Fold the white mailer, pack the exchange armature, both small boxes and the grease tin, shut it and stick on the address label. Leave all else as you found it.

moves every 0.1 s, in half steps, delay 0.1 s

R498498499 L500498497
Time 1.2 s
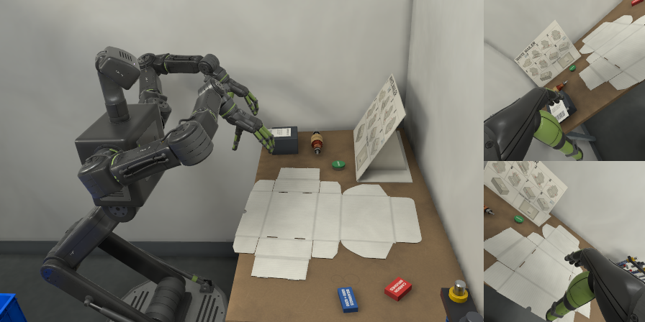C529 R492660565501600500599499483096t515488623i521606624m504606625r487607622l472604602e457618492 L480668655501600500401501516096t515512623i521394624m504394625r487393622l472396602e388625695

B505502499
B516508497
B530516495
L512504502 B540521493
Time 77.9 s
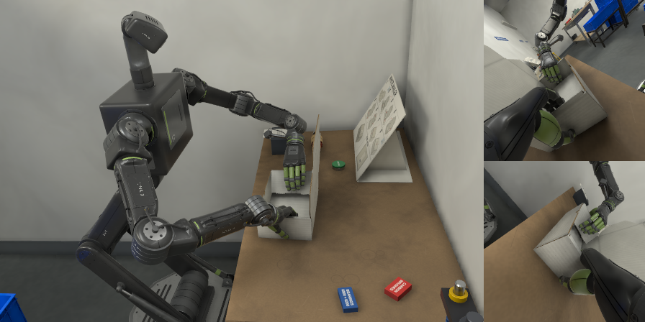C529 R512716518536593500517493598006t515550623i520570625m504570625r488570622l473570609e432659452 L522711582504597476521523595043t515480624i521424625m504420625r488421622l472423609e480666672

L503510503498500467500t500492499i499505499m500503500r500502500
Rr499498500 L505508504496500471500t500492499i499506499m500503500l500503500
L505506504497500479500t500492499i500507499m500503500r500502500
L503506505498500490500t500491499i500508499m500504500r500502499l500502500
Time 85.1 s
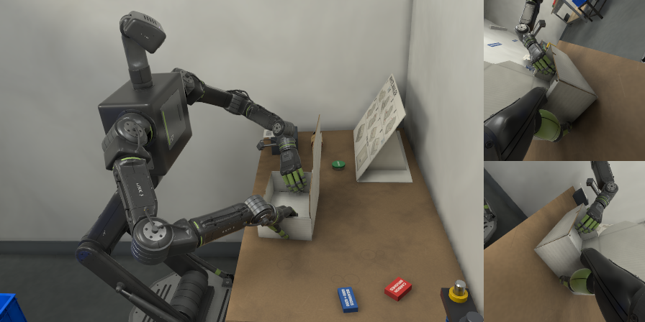C529 R512716518536593500518494598005t515550623i521571625m504571625r488570622l473571609e433659452 L526717585531593479523514596006t514465624i520446623m504442623r488441621l473440609e475666677

L499494507486508501500t506461478i499516493m500505498r500503499l500502500
L499488507484508500500t506461478l500502499
L501486506483508499500i501517492m500505498l500503499
L500488503t506462479i503520491m500508497r501503499
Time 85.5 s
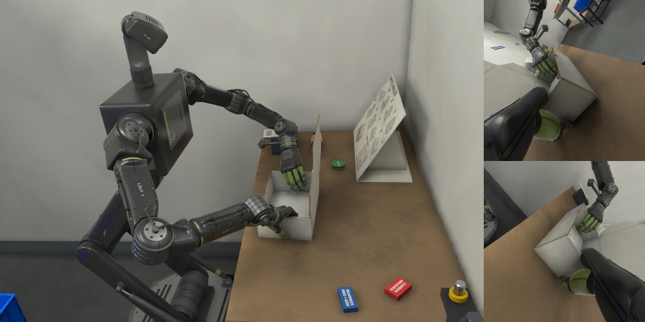C529 R512716518536593500517493598005t515550623i521571625m504571625r488570622l473570609e432659452 L525716585529592474526518595004t514463623i516445624m504443623r487442620l472440609e475666678

hold
Lm501507497
hold
L499494502
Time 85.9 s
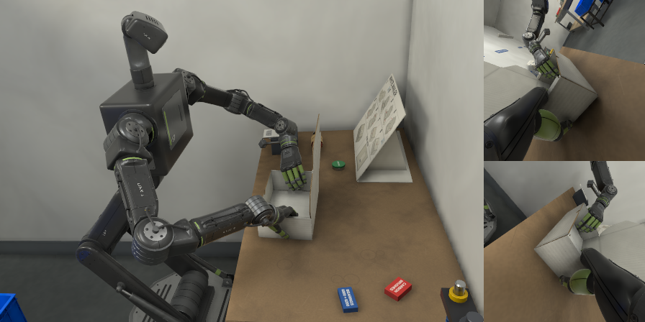C529 R512716518536593500517493598005t515550623i521571625m504571625r488570622l473570609e432659452 L526715585529591472527520594004t516463624i523445624m504444624r488442620l473440609e474666678

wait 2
L499502502t502463481i497517492m500506497l500504499
L498510499t501469486i497514494m500504498r500501500l501503499
L498512499t500473488i495512494m500503498
L498512499t499476490i493511495
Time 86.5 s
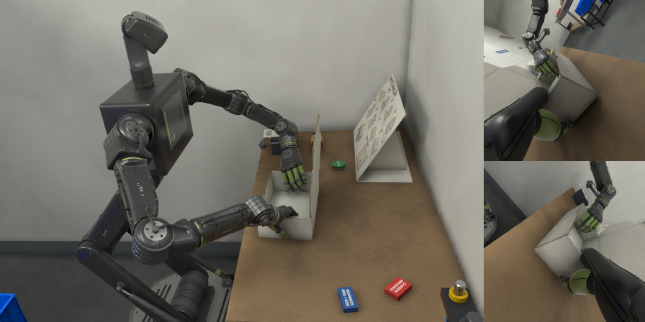C529 R512716518536593500517493598006t515550623i521571625m504571625r488570622l473571609e432659452 L526716585530591471527521594004t517463624i527445625m505444624r488442620l473441609e473667678

L498518499t499478491i497511495m500502498r500501500l501502500
L500522500t499480492i498510496m500502499l501501500
L500528500t502480492i499507497m499501500l500501500
L500532500t502481493
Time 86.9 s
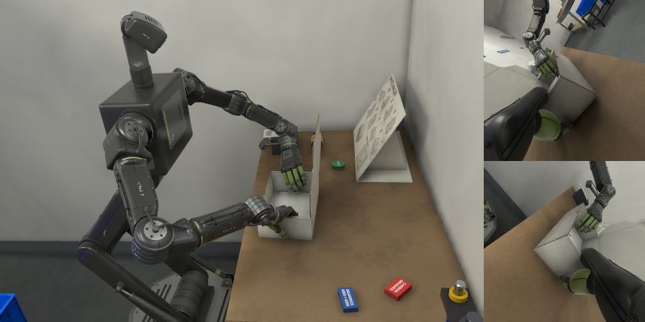C529 R512716518536593500517493598006t515550623i521571625m504571625r488570622l473571609e432659452 L525716585529591471526522594005t515464624i521445624m505443623r488442621l473440610e473667678

L500534500m500501500
Lt502482494i500507498
L500534497
hold
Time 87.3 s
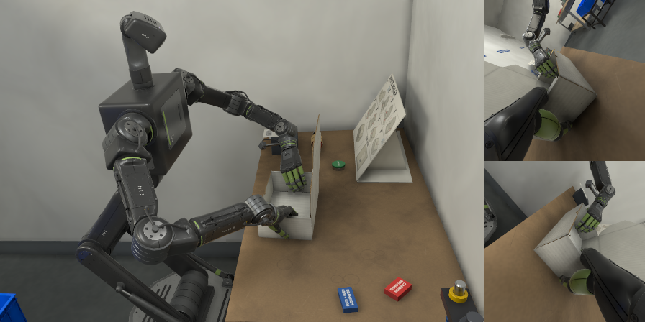C529 R512716518536593500518493598006t515550623i521571625m504571625r488570622l473571609e433659452 L525717585529591471526522594005t515464624i521444624m504442624r488442621l473440610e473667678

hold
R498506499t501506498i500498500m500499500 L500514500t501491498i500503499m500501500r500501500l500501500
R499500502t500501500i500500501m500499500r500499500l500501500 L500498500t500499500i499500500m500499500r500499500l500499500
R499494502t500498500i500502500m500502500r500502500l500502500 L501490498t500502500i500498500m500498500r500498500l500498500
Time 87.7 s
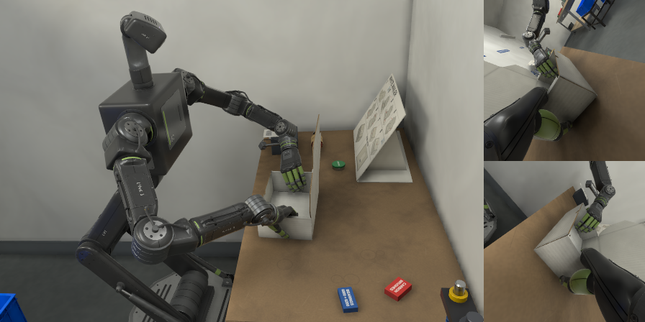C529 R512716518536593500517494598006t515550623i521571625m504571625r488570622l473571609e432659452 L525717586529591471526521594006t515464624i521444625m504442624r488442621l473440610e473667678

R497490500t500496500i500504500m500505500r500505500l500505500 L500486497500500497500t500504500i500496500m500496500r500496500l500497500
R497488500503500497500t500482500i500512500m500511500r500510500l500509500 L496486499t500511500i500488500m500490501r500490500l501491500
R497486500504498498500t500472500i500513500r500508499 L494486501503500497500t500516499i500484500m500486501r500489500l499485500
R497484500504498498500t500477501i500506500m500503500r500501499l500501500 L497484500505498497500t500512500r500489500l500488499
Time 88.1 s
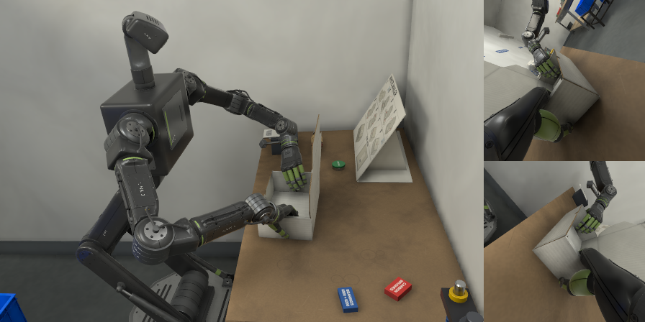C529 R512715518536593500517494598013t515546623i522574625m504574625r488574622l473574609e432659452 L526715585529591472527520594013t515467624i521441625m504439624r488438621l473437610e474666678

R497480500504498501500i500498500m500496500r500496499 L498478499508496499500l499493499
R498458509504500511500i499493500m500493500r500496500 L496454499514496511500t500501500
R497436516502500523500t500498500i499492500 L492432501519496521500
R493430515501502527500 L490426502520494526500
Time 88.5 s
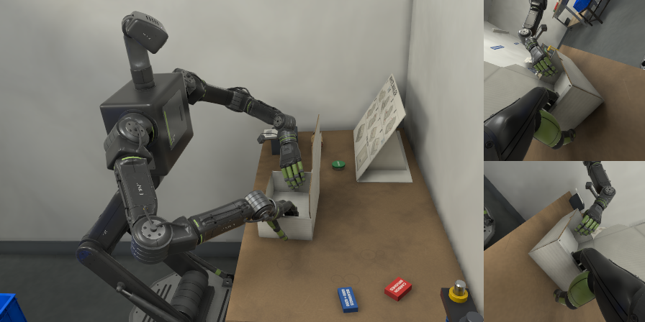C529 R512709519534594504516490598043t514521624i521580625m504577625r488575621l473577609e433657451 L525709585528594479524515596040t515481624i521426625m504426625r488426621l473423609e476663678

R486436507498504527500i500497500 L488434505518492525500e536462488
R474442497498506524500 L482444509515488520500m500499500
R465446486499510520500 L479454513512482517500
R454452478499514514500 L475466518507474514500
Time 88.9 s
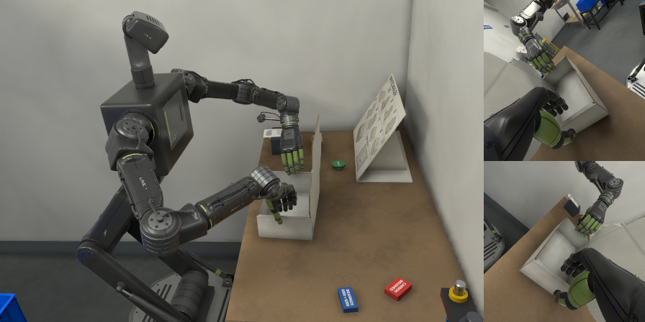C529 R508696520515599503520494598040t514520624i521574625m504574625r488575622l473577609e438652451 L522695587512599492516506599040t515481624i521426625m504426625r488426621l472423609e483655677

R446456471498516512500 L475474521504470508500
R437460466500518510500 L473478524502468507500
R435462462499520507500 L474480525501466506500
R434464461499520507500 L475482524502464504500
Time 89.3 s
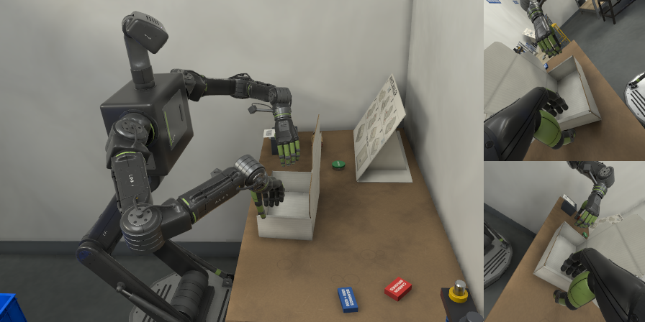C529 R497686514506600501532497595040t514520624i521574625m504574625r488575622l473577609e429645445 L517689592505600498494502600040t515481624i521426625m504425625r488426621l472423609e480651682

R434462461499520507500 L475482524502464504500
R436464461501520506500 L474482522501466506500
R441466465501520506500 L477484522501468506500
R461478478499512504500 L486490514502480504500
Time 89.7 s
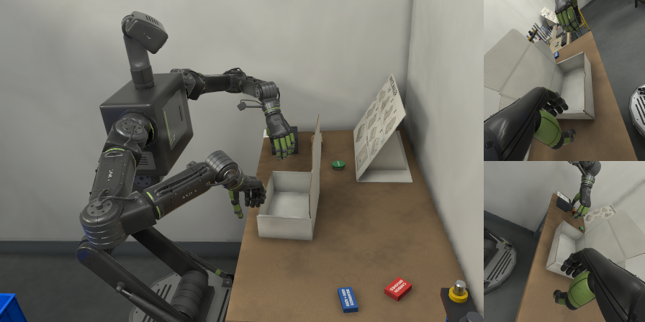C529 R483678505502600500547499588040t514520624i521574625m504574625r488575622l473577609e411634441 L511685597502600499468501595040t515481624i521426625m504425625r488426621l472423609e474647689

L493496505
hold
hold
hold
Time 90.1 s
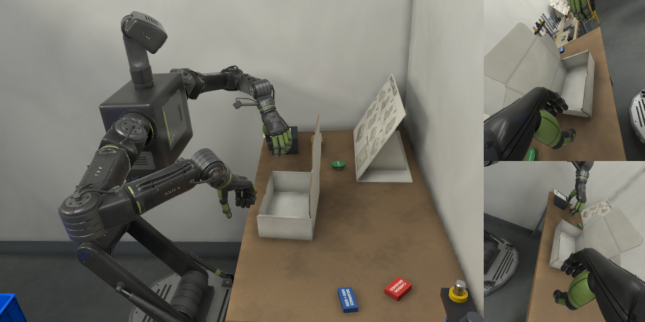C529 R478675502500600500551500586040t514520624i521574625m504574625r488575622l473577609e404630440 L509684598500600500459500591040t515481624i521426625m504425625r488426621l472423609e472646690

L499498502t500503501i500495501m500498500r500501500
Lt499513502i501485502m500490502r500512495l501507499
Lt500523501i502479501m501479502r501527479l505526490
Lt500526498i502476498m502474500r502532455l506536473
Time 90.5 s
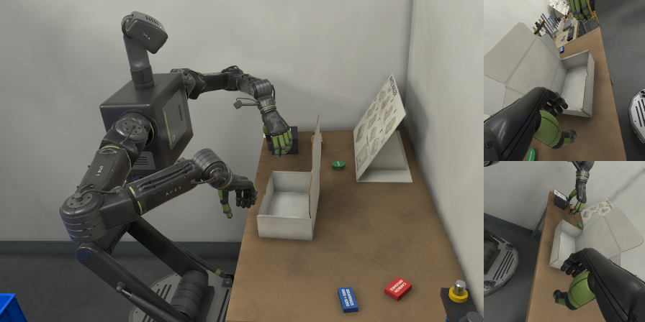C529 R478676502500600500551500586040t514520624i521574625m504574625r488575622l473577609e404630440 L509684598500600500460500592050t515485625i521419627m504422626r488429620l473424609e472646690

Lt500519497i502484497m502479498r501519458l505529459
Li501491498r501506473l502512466
Ll500502480
Ll500499494
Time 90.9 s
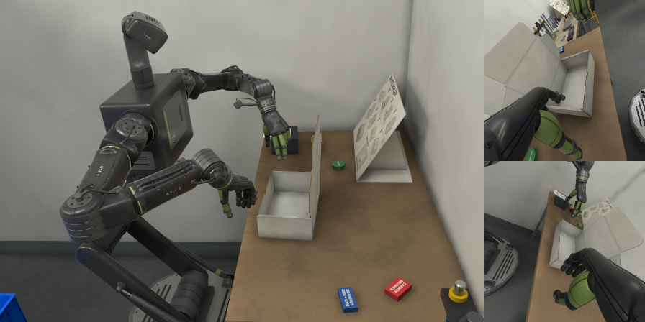C529 R478676502500600499551500586040t514520624i521574625m504574625r488575622l473577609e404630440 L510684598500600500460500592096t515512623i524397625m506395625r490460573l479462569e472646690

Lr500500498l501500498
Rt501496501i501505502m500502501r500499500 Lr500500498l501500498
Rt500487502i501515502m500510502r500486494l501493499 Lr500500498
Rt500477501i502521501m501521502r501470477l503477491 Lr500500498
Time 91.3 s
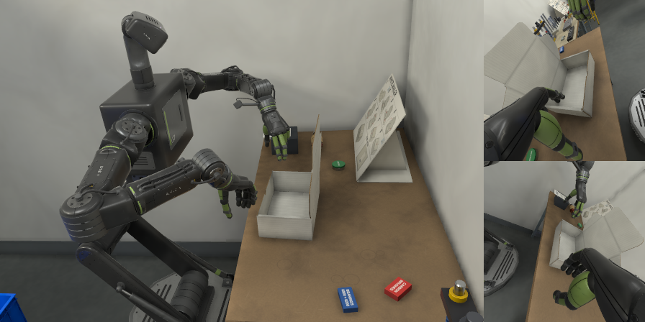C529 R478676502500600500551500586045t515517625i521578627m504575626r488574621l473577609e404630440 L510684599500600500460500592096t515513623i524394624m506394625r490460569l479462561e472646690

Rt500474498i502524498m502527500r502468457l506463471 Lr500500498l500499499
Rt501482497i502517497m502522498r504482455l505471457
Rm501512498r501495471l503487465 Lr500499499
Rr500500487l501499483
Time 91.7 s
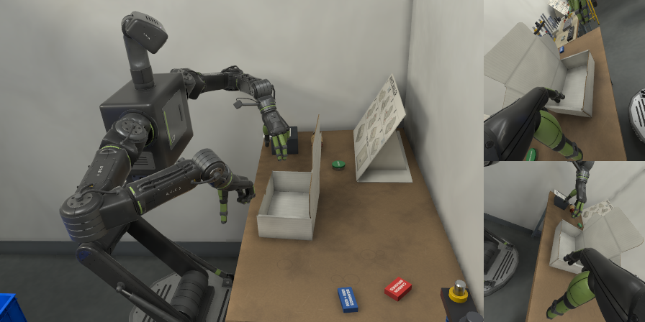C529 R478676502500600500551500586096t515490624i524605625m506604626r490540573l478538572e404630440 L510684599500600500460500592096t515513623i524394624m506394625r490461567l479461560e472646690

Rr500501496
Rr500500498l501500498
Rr500500499
Rl500500498
B507498500
B520493500
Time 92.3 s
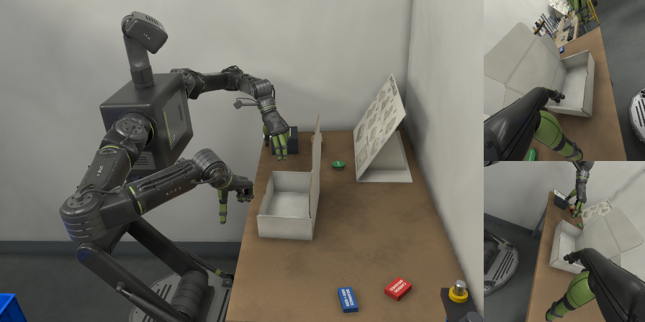C529 R478676502500600499551500586096t515488623i524605625m506606625r490540566l479538562e404630440 L510684598500600500460500592096t515513623i524394624m506394625r490460567l479461560e472646690

Rl500501499 B532489499
B536487499
Rl500501499 B529490499
B514495500
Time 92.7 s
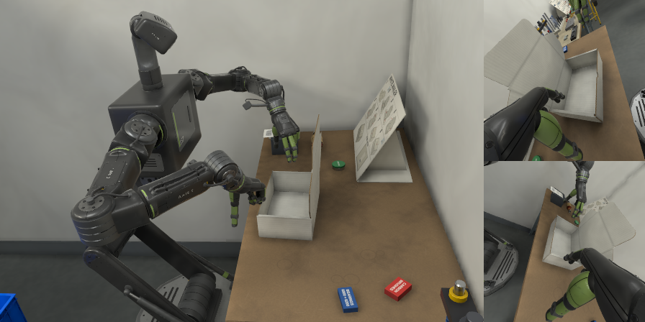C529 R488676496500600499552500586096t515488623i524605625m506606625r490540566l479539560e415630434 L520684592500600500460500592096t515513623i524394624m506394625r490460567l479461560e483646684

hold
hold
hold
hold
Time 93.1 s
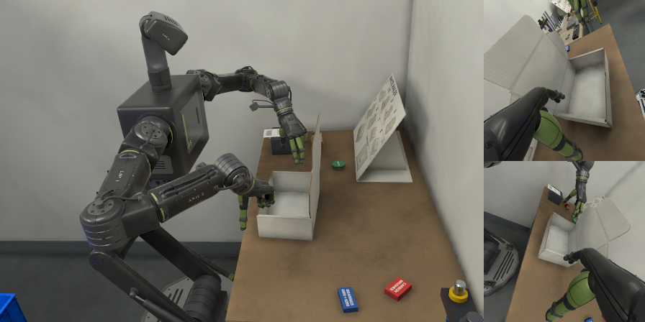C529 R491675494500600499551500586096t515488623i524605625m506606625r490540566l478539560e417630432 L522684591500600500460500592096t515513623i524394624m506394625r490460567l479461560e486645683

hold
hold
hold
hold
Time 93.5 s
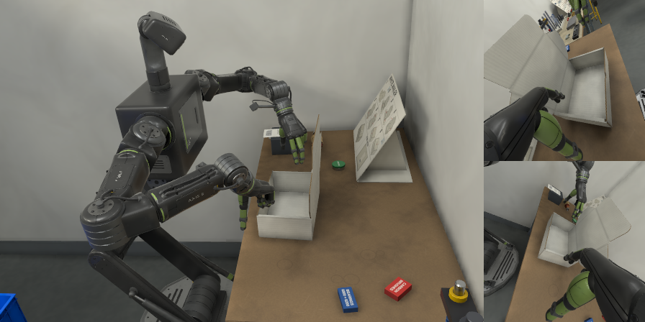C529 R492676494500600500551500586096t515488623i524605625m506606625r490540566l478539560e418630432 L524684590500600500460500592096t515513623i524394624m506394625r490460567l479461560e486646682

hold
hold
hold
hold
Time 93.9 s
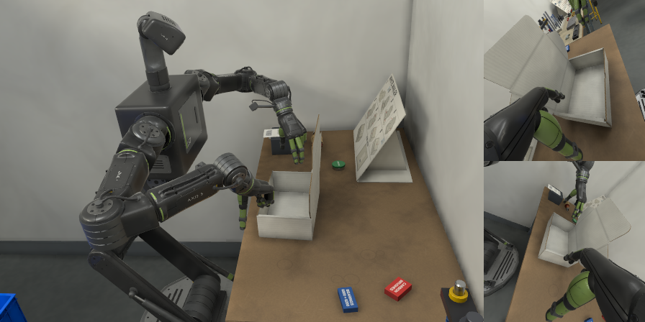C529 R491676494500600499551500586096t515488623i524605625m506606625r490540566l478539560e418630432 L523684590500600500460500592096t515513623i524394624m506394625r490460567l479461560e486646682

hold
hold
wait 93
L515502538500484500500t500484501i500514501m500511500
L532506578500470500500t500483501i500515501m500512500
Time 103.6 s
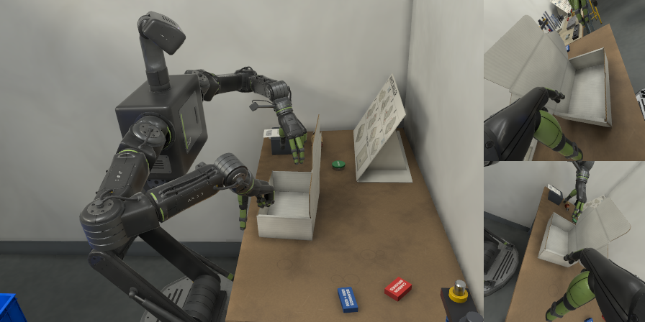C529 R491676494500600500551500586096t515488623i524605625m506606625r490540566l479539560e418630432 L523684590500600500460500592096t515513623i524394624m506394625r490460567l479461560e486646682

L538506593500464500500t500486501i500513500m500512500
L538506593500462500500t500494500
L539508591500462500500i500504500m500505500
L537506590500464500500m500505500
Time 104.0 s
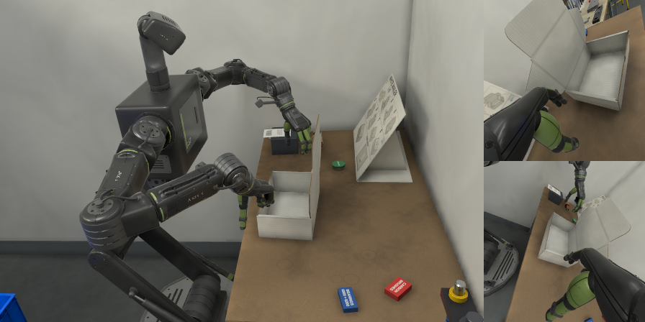C529 R491676494500600500551500586096t515488623i524605625m506606625r490540566l478539560e418630432 L531686608500600500438500579071t515495624i524410625m506407625r490460567l479461560e474637691

L536506589501464498500t500495500i500503500m500502500r500500499
L537506590501464498500t500499500i500501500m500502500
L539508591500464500500t500501500
L537508590500464500500t500502500i500499500
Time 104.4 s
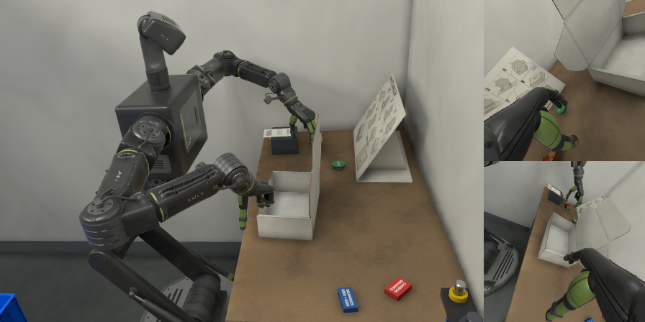C529 R491676494500600500551500586096t515488623i524605625m506606625r490540566l479539560e418630432 L539688628500600500419500559064t515492624i524414625m506411625r490460566l479461560e465629695

L539508589501462498500m500501500
L539508589501464498500
L537512590500466500500
L536520589500468500500
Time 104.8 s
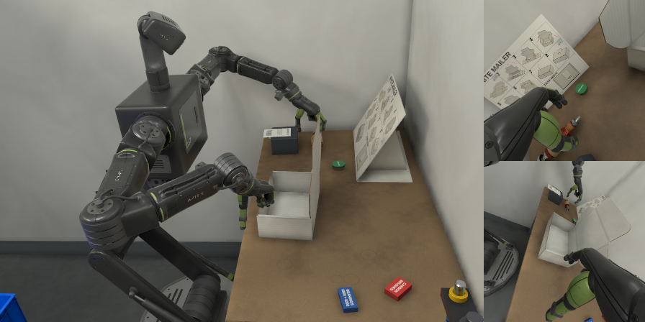C529 R491676494500600499551500586096t515488623i524605625m506606625r490540566l479539560e418630432 L546689646500600500407500538066t515493624i524413625m506412625r490460566l479461560e461625696

L535530586503472500500
L533532579503476500500
L520520548500486500500
L507506516
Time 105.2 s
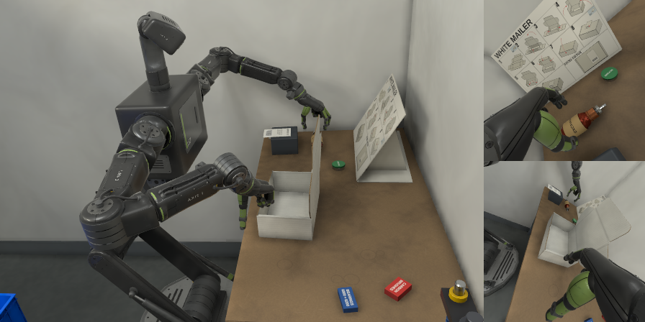C529 R491675494500600499551500586096t515488623i524605625m506606625r490540566l478539560e418630432 L555696667500600500401500514066t515493624i524413625m506413625r490460566l479461560e462626696

hold
L498496496501500498500
hold
hold
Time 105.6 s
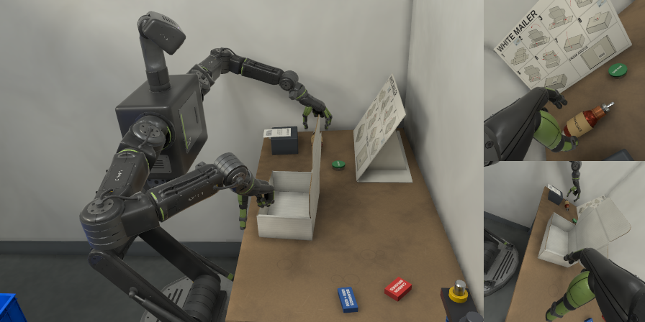C529 R491676494500600499551500586096t515488623i524605625m506606625r490540566l479539560e418630432 L556697669500600500401500512066t515493624i524413625m506413625r490460566l479461560e462627696

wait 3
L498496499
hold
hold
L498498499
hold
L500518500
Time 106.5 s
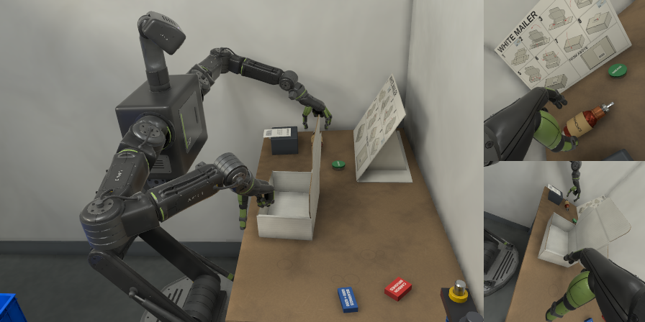C529 R491676494500600499551500586096t515488623i524605625m506606625r490540566l478539560e418630432 L555696669500600500401500512066t515493624i524413625m506413625r490460566l479461560e462626696

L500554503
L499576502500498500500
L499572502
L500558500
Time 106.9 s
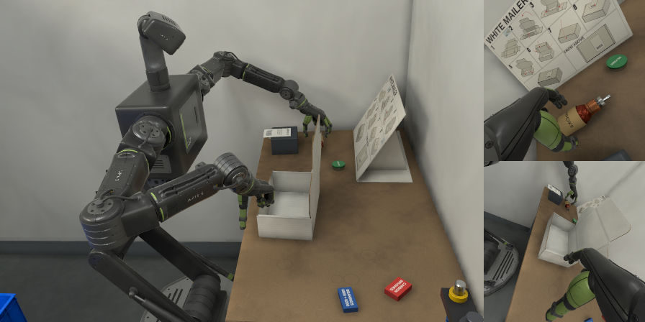C529 R491676494500600499551500586096t515488623i524605625m506606625r490540566l478539560e418630432 L555706670500600500401500511066t515493624i524413625m506413625r490460566l479461560e464630695

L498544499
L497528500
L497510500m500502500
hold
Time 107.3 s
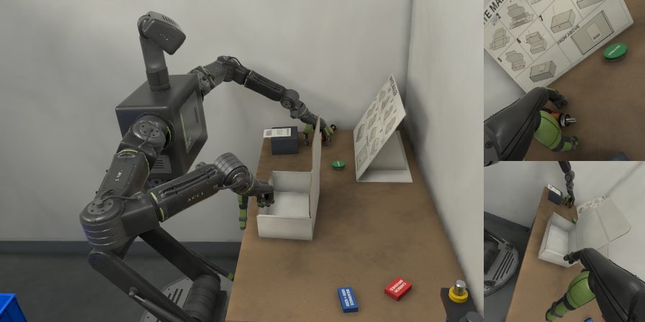C529 R491676494500600499551500586096t515488623i524605625m506606625r490540566l478539560e418630432 L555717670500600500401500511066t515493624i524413625m506412625r490460566l479461560e467635694

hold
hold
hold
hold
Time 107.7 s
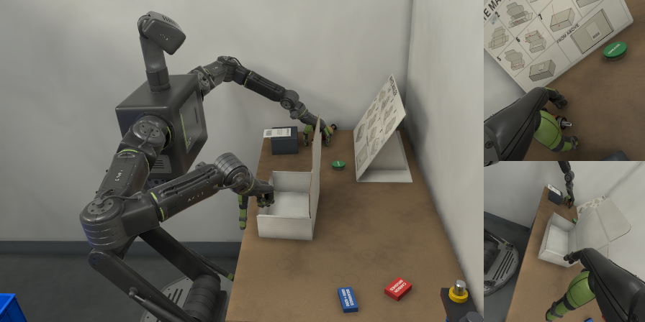C529 R491676494500600499551500586096t515488623i524605625m506606625r490540566l479539560e418630432 L555717670500600500401500511066t515493624i524413625m506413625r490460566l479461560e467635694

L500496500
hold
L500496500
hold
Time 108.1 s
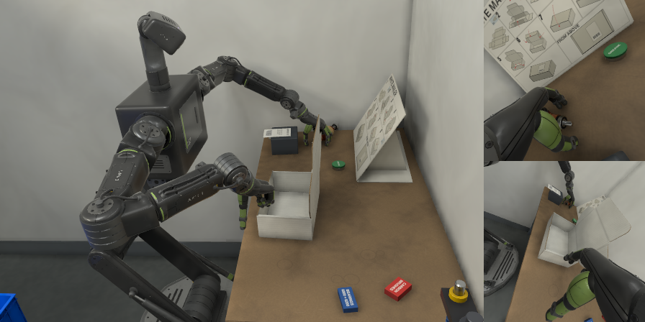C529 R491676494500600499551500586096t515488623i524605625m506606625r490540566l478539560e418630432 L556717670500600500401500511066t515493624i524413625m506413625r490460566l479461560e467635694

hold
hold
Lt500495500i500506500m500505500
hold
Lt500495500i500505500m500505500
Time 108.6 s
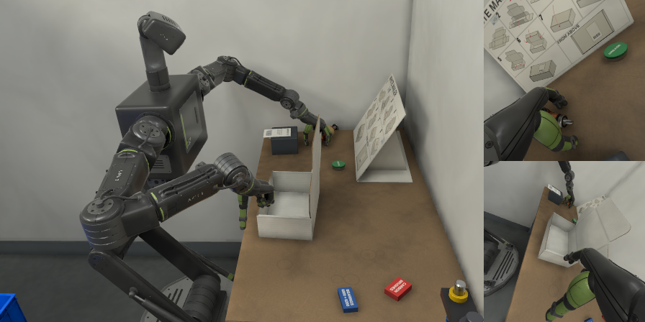C529 R491676494500600499551500586096t515488623i524605625m506606625r490540566l478539560e418630432 L556717670500600500401500511061t515491624i524416625m506415625r490460566l479461560e467635694

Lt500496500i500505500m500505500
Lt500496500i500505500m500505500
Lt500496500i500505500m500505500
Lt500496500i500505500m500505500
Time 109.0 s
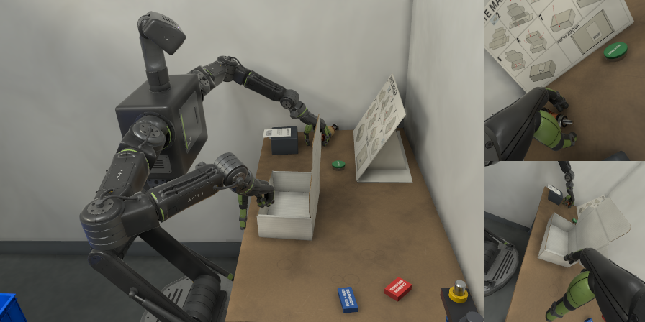C529 R491676494500600499551500586096t515488623i524605625m506606625r490540566l479539560e418630432 L556717670500600500401500511049t515486624i524422625m506422625r490460566l479461560e467635694

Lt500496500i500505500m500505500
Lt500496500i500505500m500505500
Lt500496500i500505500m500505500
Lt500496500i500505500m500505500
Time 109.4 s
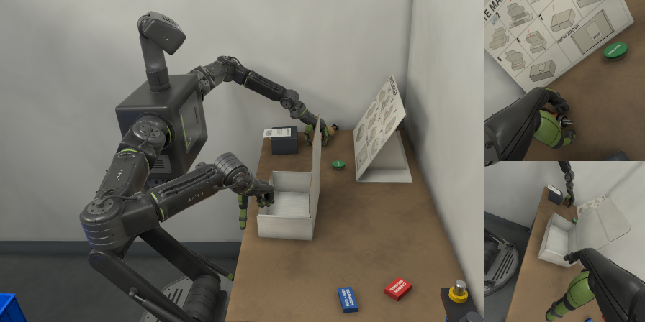C529 R491676494500600499551500586096t515488623i524605625m506606625r490540566l478539560e418630432 L556717670500600500401500511038t515481624i524428625m506428625r490460566l479461560e467635694

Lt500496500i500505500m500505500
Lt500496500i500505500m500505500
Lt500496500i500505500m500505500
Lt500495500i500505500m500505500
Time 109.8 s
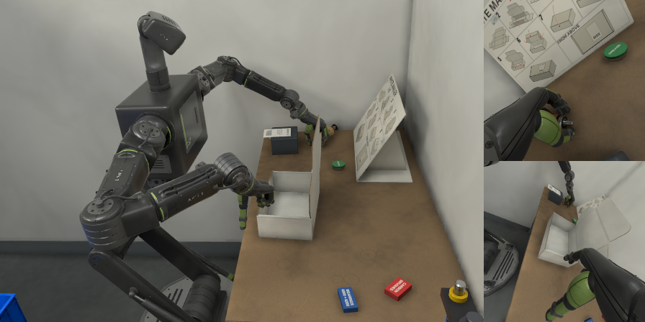C529 R491676494500600499551500586096t515488623i524605625m506606625r490540566l479539560e418630432 L556717670500600500401500511027t515477624i524435625m506434625r490460566l479461560e467635694

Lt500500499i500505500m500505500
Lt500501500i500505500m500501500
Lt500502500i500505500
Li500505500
